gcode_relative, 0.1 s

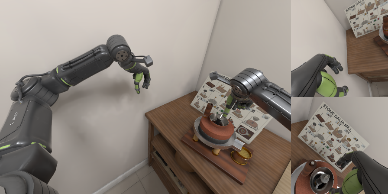R 633 -105 256, 3 1 -100, 92 -40 3, 63, tips 15 7 124, 24 85 126, 7 85 125, -10 42 63, -21 39 58. L 516 280 327, -1 0 -100, -100 10 1, 40, tips 15 -19 125, 24 -74 125, 6 -74 125, -10 -40 66, -22 -39 59. Base. Head 28 36. Camera 102 43 620, 72 38 -58, 47 -89 0

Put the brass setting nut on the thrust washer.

T1 G91 G1 X-7.5 Y-20.5 Z-7.0 A0.2 B0.6 C-2.9 S62.7
T1 M100 (ring) 0.1 -0.6 1.1
